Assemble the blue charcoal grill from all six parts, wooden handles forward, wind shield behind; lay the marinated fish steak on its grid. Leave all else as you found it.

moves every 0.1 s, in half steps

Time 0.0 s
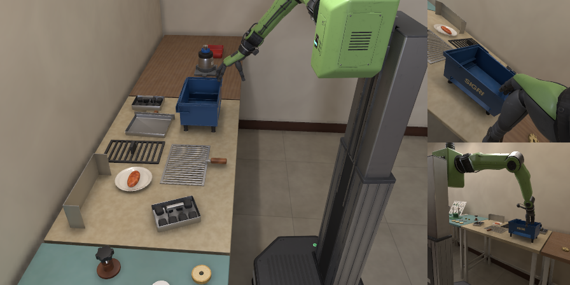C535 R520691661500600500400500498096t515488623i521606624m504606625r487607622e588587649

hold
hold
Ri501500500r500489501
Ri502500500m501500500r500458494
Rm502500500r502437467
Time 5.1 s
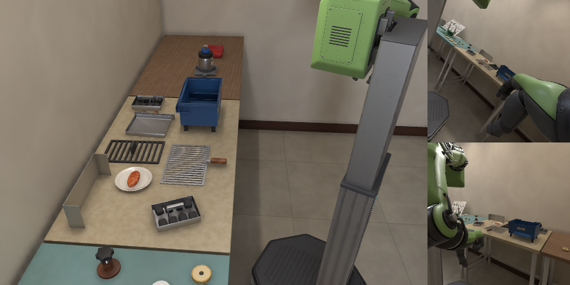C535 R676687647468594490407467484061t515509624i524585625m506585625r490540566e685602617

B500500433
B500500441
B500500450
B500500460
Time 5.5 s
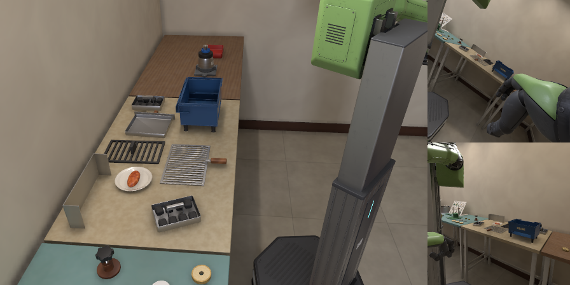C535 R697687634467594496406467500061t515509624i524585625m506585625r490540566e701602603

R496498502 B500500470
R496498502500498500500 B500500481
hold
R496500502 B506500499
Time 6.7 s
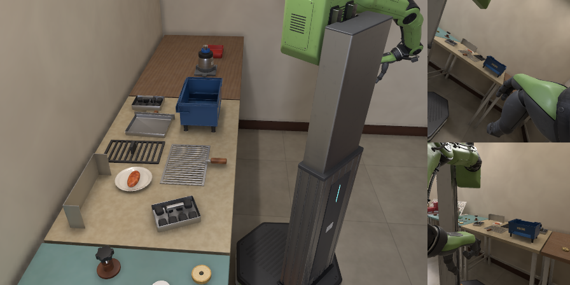C535 R680687655466594498406467505061t515509624i524585625m506585625r490540566e682601624

B568500499
B566500499
B563500499
B556500500
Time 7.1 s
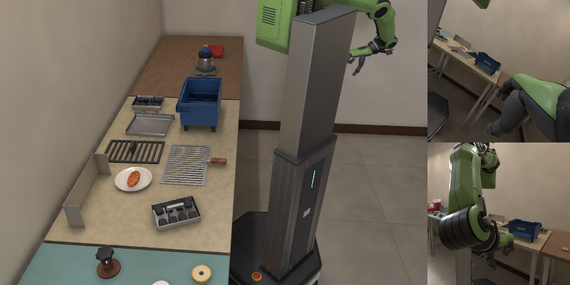C535 R661687676467594498406467506061t515509624i524585625m506585625r490540566e663601644

B548500500
B538500500
B528500500
B516500500
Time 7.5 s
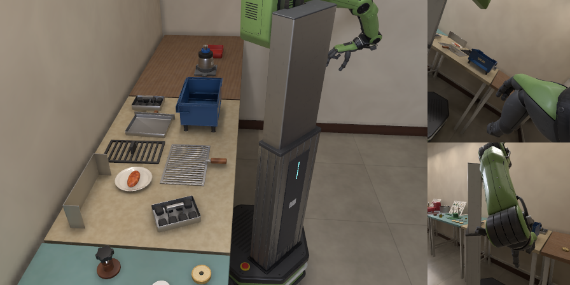C535 R649687688467594497406467506061t515509624i524585625m506585625r490540566e652601657

hold
B500500504
B499500510
B500500517
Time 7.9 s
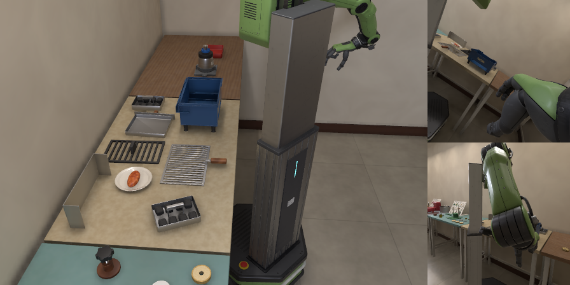C535 R648687690466594497406467504061t515509624i524585625m506585625r490540566e650601659

B500500523
R495500504 B500500530
B500500535
B500500540
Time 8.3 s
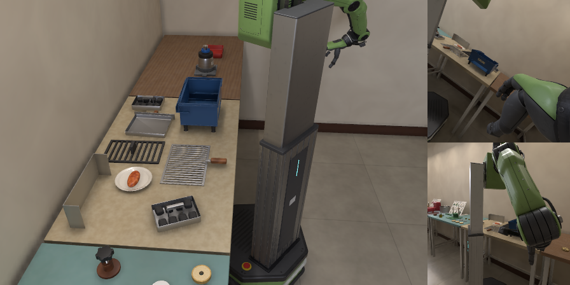C535 R638687697467594495406467497061t515509624i524585625m506585625r490540566e643601666

B500500545
R498500501 B500500551
B500500556
B500500560
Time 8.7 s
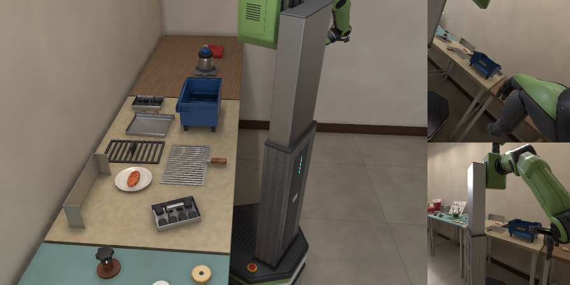C535 R621687708468594490407467483061t515509624i524585625m506585625r490540566e630601678

B500500564
B500500569
B500500573
R497500499 B500500576
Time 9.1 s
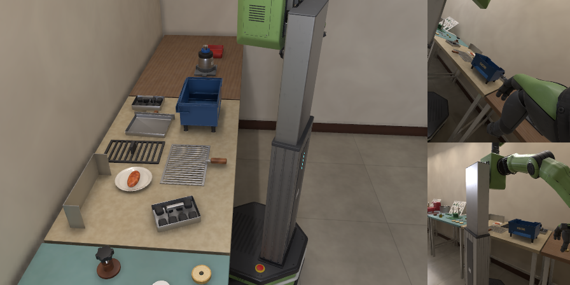C535 R595687719471594484412467465061t515509624i524585625m506585625r490540566e610601691

B500500579
B500500582
B500500584
B500500586
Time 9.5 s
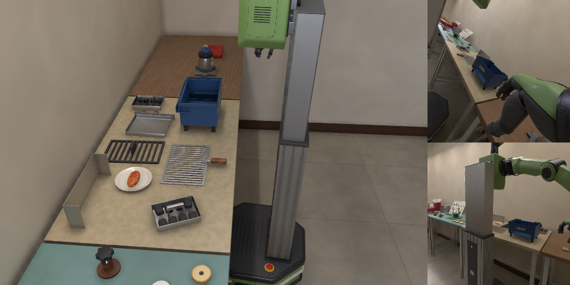C535 R561687724475594477423467445061t515509624i524585625m506585625r490540566e583601701

B500500587
B500500588
B500500589
B500500589
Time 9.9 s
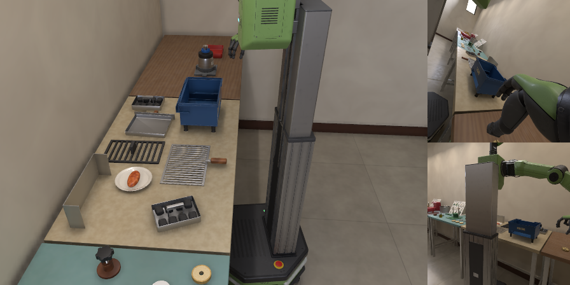C535 R525687721482594472440467428061t515509624i524585625m506585625r490540566e552601704

R499498498 B500500588
B500500587
B500500586
B500500585
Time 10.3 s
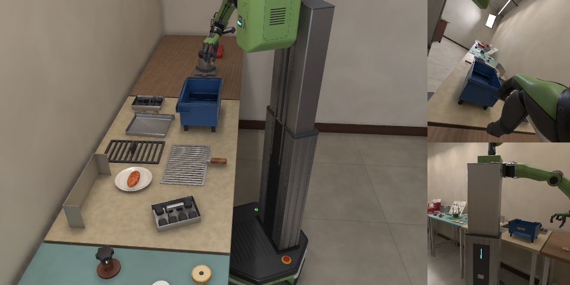C535 R491687708490594468460467415061t515509624i524585625m506585625r490540566e521601699

B500500583
B500500581
B500500577
B500500574
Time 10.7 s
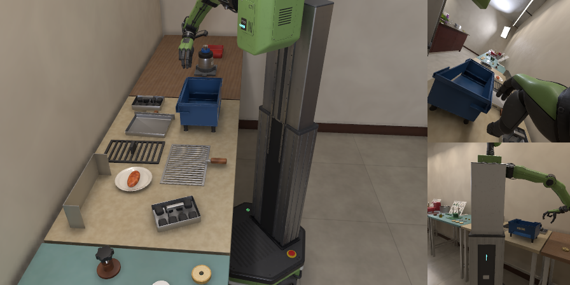C535 R463687690498594466481467408061t515509624i524585625m506585625r490540566e495601688

B500500570
R501500502 B500500566
B500500562
B500500558
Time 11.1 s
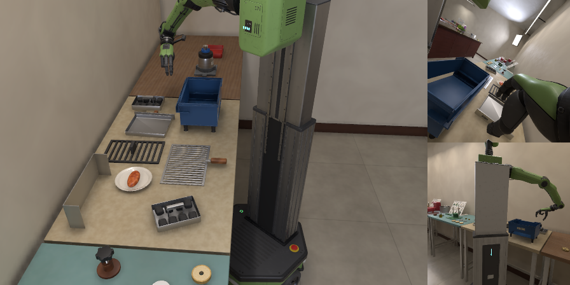C535 R444687670504594467500467406061t515509624i524585625m506585625r490540566e476601674

R502500499 B500500553
B500500547
R503500501 B500500542
B500500536
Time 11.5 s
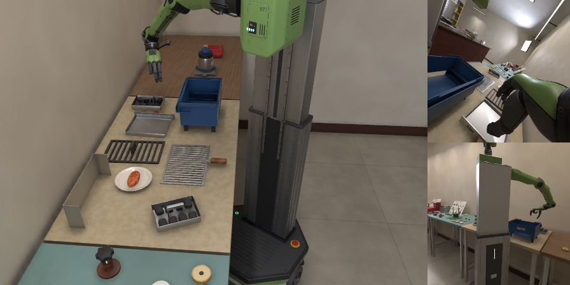C535 R433687653509594468513467407061t515509624i524585625m506585625r490540566e464601662

B500500531
B500500525
R501500502 B500500519
B500500513
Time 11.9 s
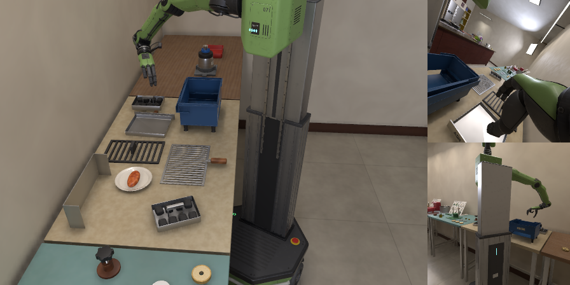C535 R428687643511594469520467408061t515509624i524585625m506585625r490540566e458601654

hold
R501498502
hold
hold
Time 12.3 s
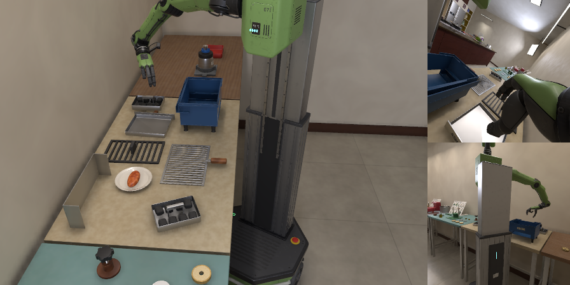C535 R428687642512594469521467408061t515509624i524585625m506585625r490540566e457601653

hold
hold
R500506500
R500520500e500520500
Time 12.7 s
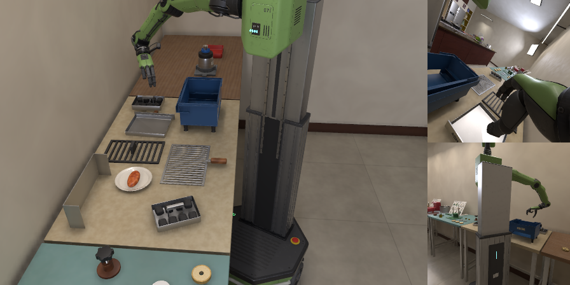C535 R428688642512594469521467408061t515509624i524585625m506585625r490540566e457602653

R500534500e500536500
R500544500e500542500
R500546500e500546500
R500536500e500538500
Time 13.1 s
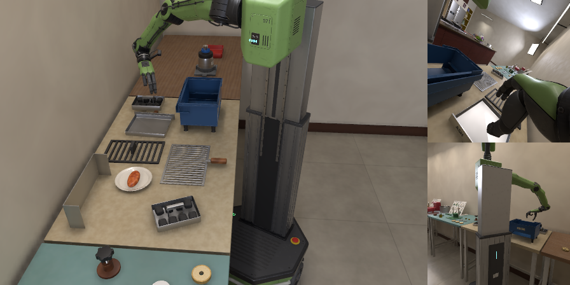C535 R428697642512594469521467408061t515509624i524585625m506585625r490540566e457610653

R500518500e500520500
hold
hold
hold
